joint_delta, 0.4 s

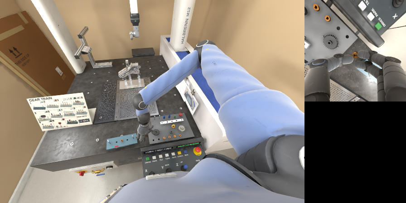R joints 87 26 -120 128 -66 -21 65, 474 -75 92, 0 1 -100, -56 83 1, 6, tips 0 -17 159, 15 15 161, -15 9 159. Torso joints 922. Base. Camera 133 -28 873, 63 -18 -75, -28 -96 0

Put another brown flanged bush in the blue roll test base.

R507410520452493537382494t500503498i500495498m500500500 B500500500
